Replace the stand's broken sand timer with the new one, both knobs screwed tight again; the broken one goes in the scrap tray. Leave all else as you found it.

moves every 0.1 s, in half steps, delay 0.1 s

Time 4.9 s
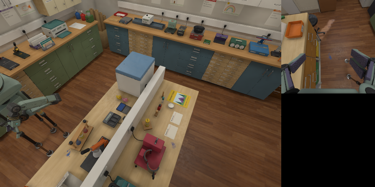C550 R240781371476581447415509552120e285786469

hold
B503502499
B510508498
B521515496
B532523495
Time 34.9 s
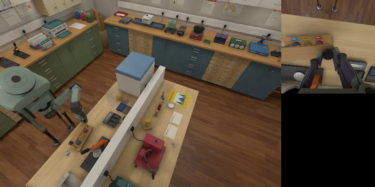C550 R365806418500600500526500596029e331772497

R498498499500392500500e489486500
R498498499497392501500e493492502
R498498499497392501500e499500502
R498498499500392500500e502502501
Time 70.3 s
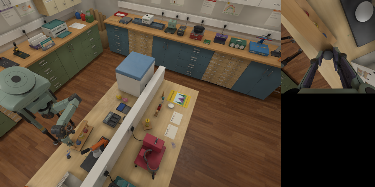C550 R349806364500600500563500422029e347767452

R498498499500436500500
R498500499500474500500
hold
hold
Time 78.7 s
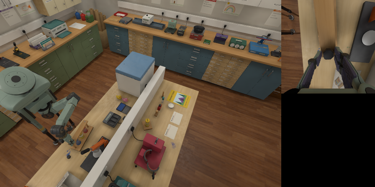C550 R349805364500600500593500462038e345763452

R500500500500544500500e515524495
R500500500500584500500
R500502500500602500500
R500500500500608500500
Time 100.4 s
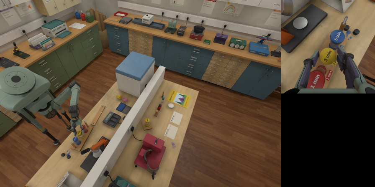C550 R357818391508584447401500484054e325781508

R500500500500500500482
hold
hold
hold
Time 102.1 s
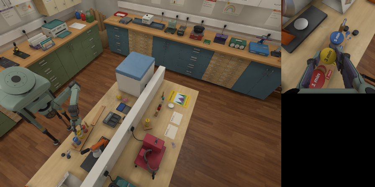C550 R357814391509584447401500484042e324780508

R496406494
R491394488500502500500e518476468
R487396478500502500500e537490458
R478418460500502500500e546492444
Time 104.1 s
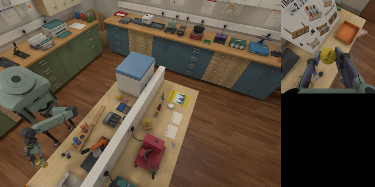C550 R312782317505585447401500490042e346773419

R441500400498502499500e451504399
R442500402498502499500
R441498404
R442498402
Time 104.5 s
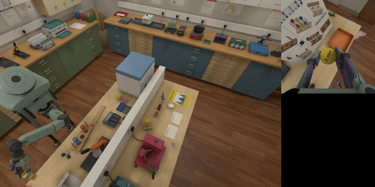C550 R299782296504585447400500491042e335773397

R444498403496502499500e425514413
R443502405e418520415
R447510406498502499500
R452528416
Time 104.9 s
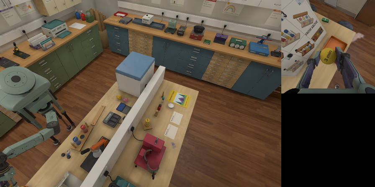C550 R286782276504585447400500492042e319773379

R463550433498502499500
R480582456
R491600478497502501500
R499608491
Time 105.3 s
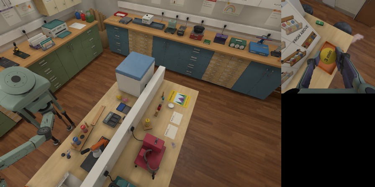C550 R278792261504585447400500493042e307777370

R501596496500502500500
R502580501
R500562500
R502538501
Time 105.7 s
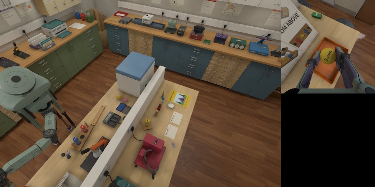C550 R277813260503584446400500494042e314788370

R500520500
hold
hold
hold
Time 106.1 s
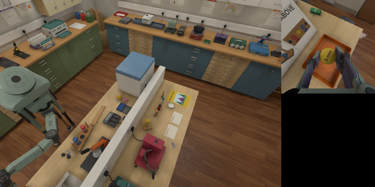C550 R277818260503584446400500494042e315791370

R502502501
R502506501
R500510500
R500510500
R500510500
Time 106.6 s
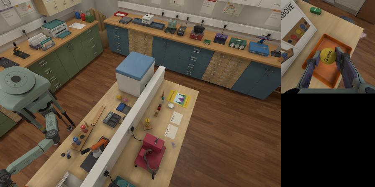C550 R277819260503584447400500494042e316791370

R500512500
R500500500
hold
hold
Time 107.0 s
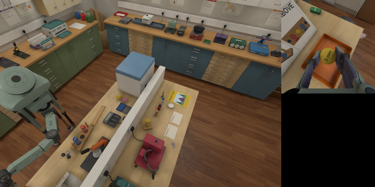C550 R278820260503584446400500494042e316791370

hold
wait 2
R500500500500500500524
hold
hold
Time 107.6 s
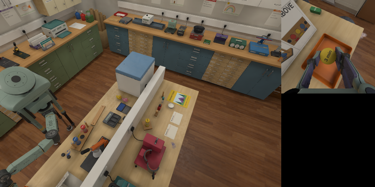C550 R277820260503584446400500494042e316791370

hold
hold
hold
hold
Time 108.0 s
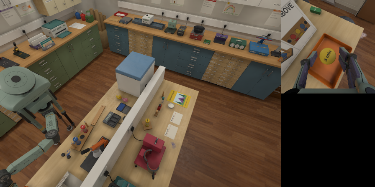C550 R277820260503584446400500494066e316791370

hold
R500494500
R500484500
R501466503500498500500
R503450510500496500500
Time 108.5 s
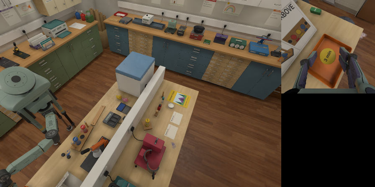C550 R278818260503584446400500494066e316791370

R509430527498492499500
R516422544498488499500
R526424565498484499500
R530438581500482500500
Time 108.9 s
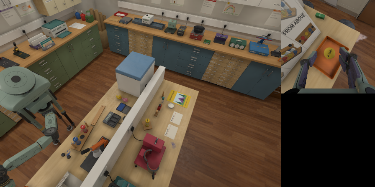C550 R279805265506584446401500489066e317783373

R536450594500482500500
R537460598500484500500
R536468600500484500500e553482564
R539472604500482500500e552486568
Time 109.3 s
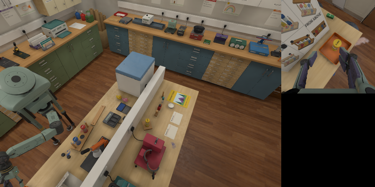C550 R286793284513583446403500477066e327776385

R540478606500482500500e549488571
R540482606500482500500e544488573
R540484608500482500500e541490574
R540486608500482500500e537492575
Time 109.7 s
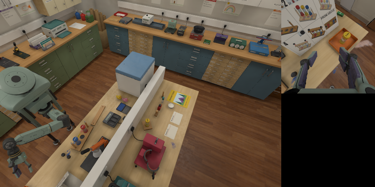C550 R294788306520582446406500465066e338773401

R540488606501482498500e534496576
R540490606503482499500
R540492606502482501500
R540494606500482500500
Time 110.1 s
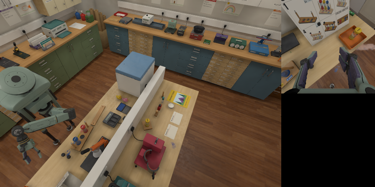C550 R302785328527581448412500453066e345772417

R541494609501482498500e518494598
R541494609501482498500e509488610
R540496608500482500500e505494610
R538498607500482500500e496492618
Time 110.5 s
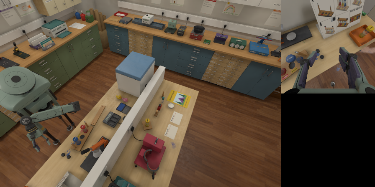C550 R311784351534580451418500442066e349772438

R540498608502482501500e482488632
R540498608503482499500e475494633
R541498611501482498500e467506633
R540498608500482500500e459514630
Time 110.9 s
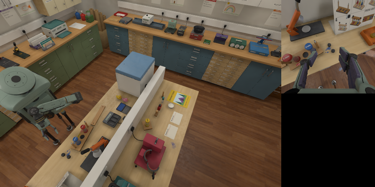C550 R319783374541579455426500433066e347771465

R538500605500482500500e446514631
R535500596500484500500e437514622
R527500572500488500500e441508593
R516500544500492500500e461506554
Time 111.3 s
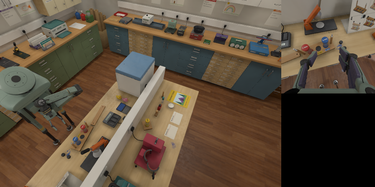C550 R326783395547579460435500424066e336774491

R508500520
hold
hold
hold
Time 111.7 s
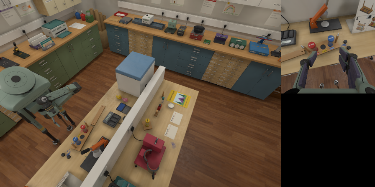C550 R329783401548579461437500422066e332776499

hold
B500502503
B499507509
B499512515
B498517522
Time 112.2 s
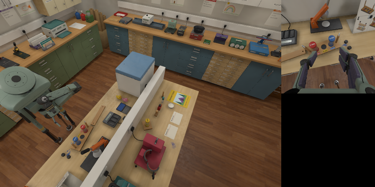C550 R330783403549579462438500421066e332776501

B498522527
B497526533
B497529537
B496533543
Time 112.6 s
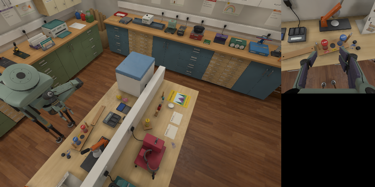C550 R338783420551579466444500417066e332776517

B496536546
B495539550
B495542553
B495543555
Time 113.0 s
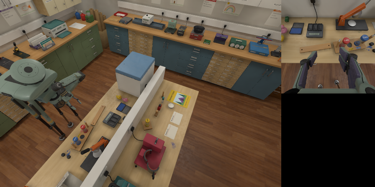C550 R349783451555579473456500410066e331776547

B495544556
B494543556
B494544558
B494543556
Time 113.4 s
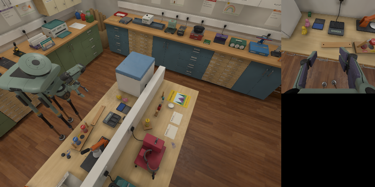C550 R357783490559579482471500404066e323776582

B495542553
B495540551
B495538550
B496536547
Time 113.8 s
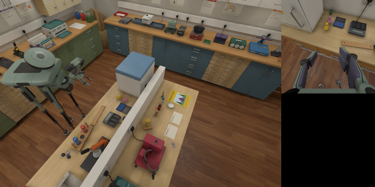C550 R359783529561579492487500401066e310776614

B496533542
B497528535
B497524531
B498520525
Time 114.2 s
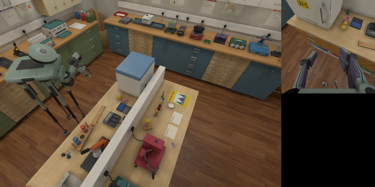C550 R355783559562579499500499400066e297776637

B499515520
B500510514
B500505507
B501502502
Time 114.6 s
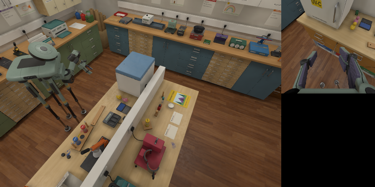C550 R352783574562579503506499400066e289776648

B504503501
B510505503
B515509505
B520511506
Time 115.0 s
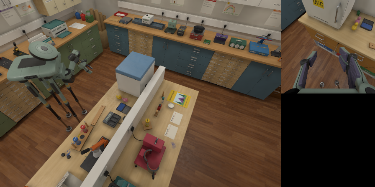C550 R353783576562579504507500400066e290776650

B525514507
B530517509
B534520511
B538522512
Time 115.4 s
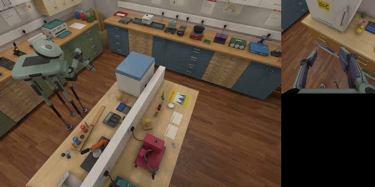C550 R361783587562579505509500400066e296776660

B541523513
B545525514
B550528515
B553530516
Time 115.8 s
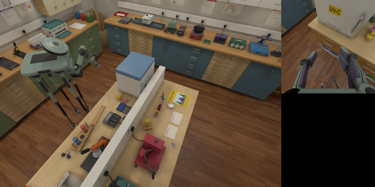C550 R374783606561579508512500401066e306776676

B555531517
B557533518
B561535519
B562535519
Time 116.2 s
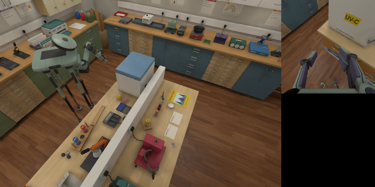C550 R391783632561579511517500402066e320776698

B564536520
B564537520
B566538520
B567539520
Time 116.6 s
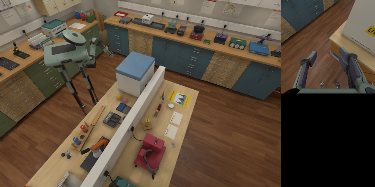C550 R408783662560579514523500403066e333776725

B566538520
B566538521
B566537521
B566537520
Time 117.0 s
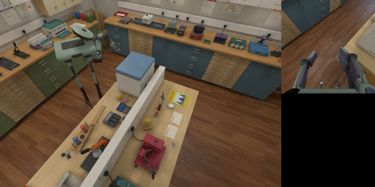C550 R424783696559579517529500404066e346776754

B562536519
B562536519
B560534519
B558533518
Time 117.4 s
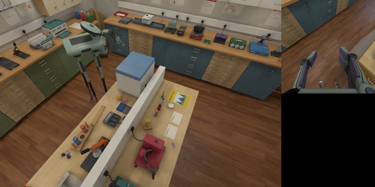C550 R438783729558579521534500406066e356776782

B554531517
B552529516
B548527515
B544525513
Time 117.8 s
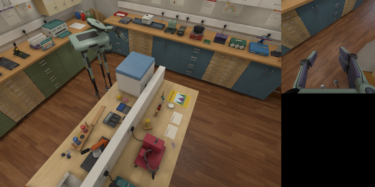C550 R448783758557579524539500408066e364776807

B540523512
B536521511
B532518510
B527515508
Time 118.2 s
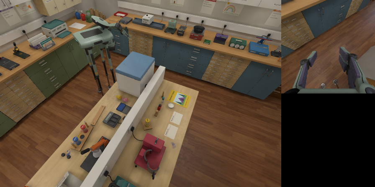C550 R455783780556579526542500409066e369776826

B523512507
B518510506
B513507504
B507504502
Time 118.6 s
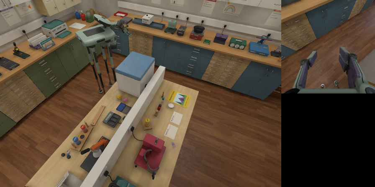C550 R459783793555579527544500410066e371776837

B503502501
B504501499
B508501495
B513501491
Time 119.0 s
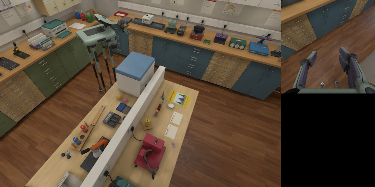C550 R459783795555579527545500410066e372776839

B518502488
B524503485
B530503482
B535503479
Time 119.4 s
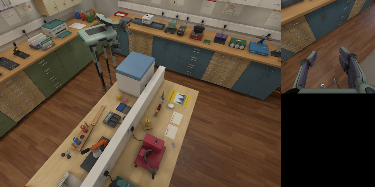C550 R467783796556579526542500409066e381776843

B539504476
B544505473
B548505470
B552505468
